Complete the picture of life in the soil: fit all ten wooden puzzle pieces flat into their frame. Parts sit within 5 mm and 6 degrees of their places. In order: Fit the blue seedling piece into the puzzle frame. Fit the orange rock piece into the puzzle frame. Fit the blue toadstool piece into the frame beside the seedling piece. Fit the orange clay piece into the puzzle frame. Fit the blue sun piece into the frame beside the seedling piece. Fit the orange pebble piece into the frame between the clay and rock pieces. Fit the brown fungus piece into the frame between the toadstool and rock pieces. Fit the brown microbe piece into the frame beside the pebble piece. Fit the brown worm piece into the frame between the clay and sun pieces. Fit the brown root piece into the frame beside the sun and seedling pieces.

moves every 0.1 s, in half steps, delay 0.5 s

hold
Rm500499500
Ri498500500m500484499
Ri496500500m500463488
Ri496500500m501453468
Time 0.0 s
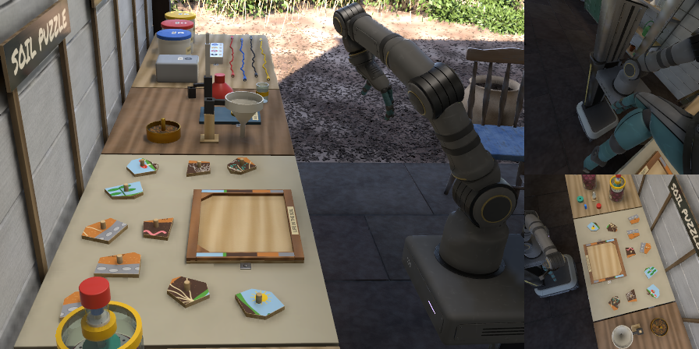C527 R576621585510591540554529421081t513490603i518589604m503590605e588589518

Ri497500500m502465463
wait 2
Rm500499494
Rm500500496
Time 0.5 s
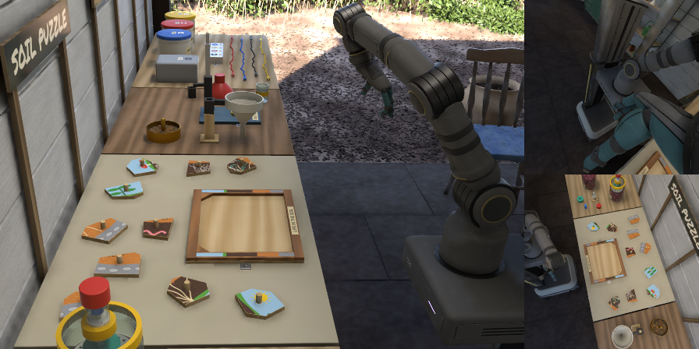C527 R576621585510591540554529421073t513490603i515589604m503562599e588589518

Rm500500497 B505500499
B516499498
R496500500 B531498496
B545496494
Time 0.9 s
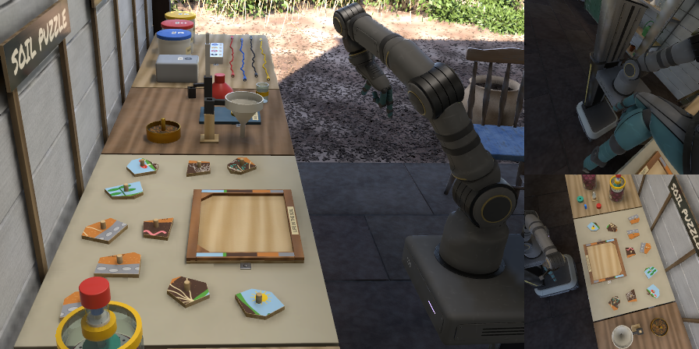C527 R576621585510591540554529421061t513490603i513589604m505536566e588589518

B554496493
B557496492
B555496493
B547496494
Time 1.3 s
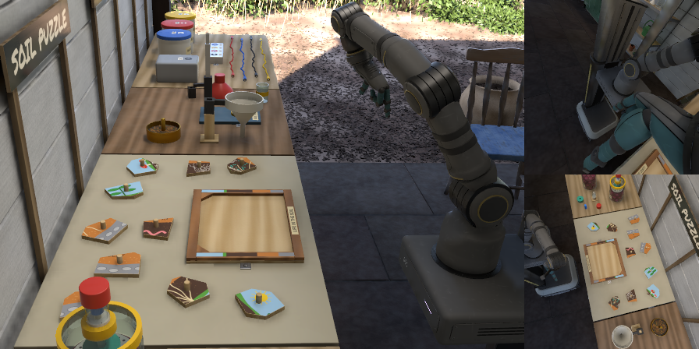C527 R573621585510591540553529420061t513489603i513589604m505536563e585589518

B536497495
B521499497
hold
hold
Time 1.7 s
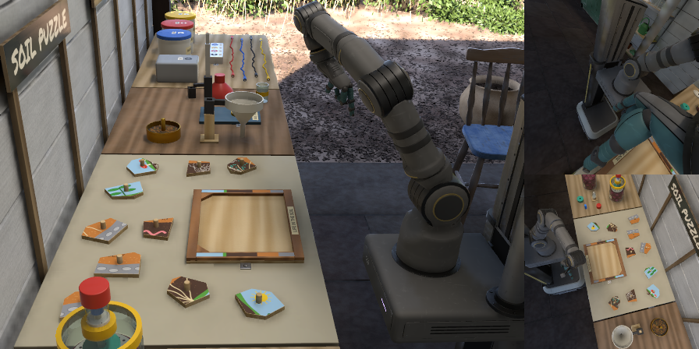C527 R551621586511591539552529419061t513489603i513589604m505536563e564589519

hold
hold
hold
R489504500499492498500t500505501i500496501
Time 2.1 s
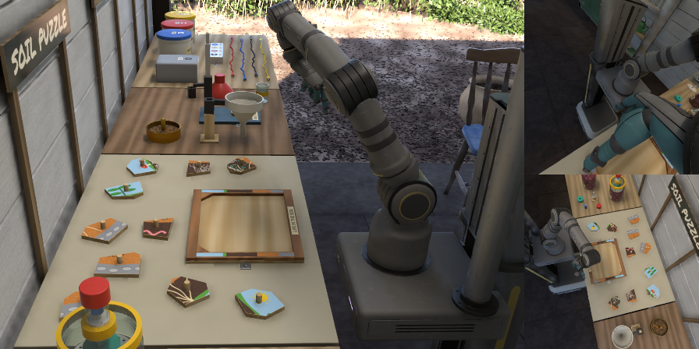C527 R537621587512591539551528419061t513489603i513589604m505536563e548589520

R478508501501484497500t500510501i500490501
R457518502501470493500t500512501i500488501
R438526503502456490500t500513500i500487500
R415538505503438488500t500512500i500488500
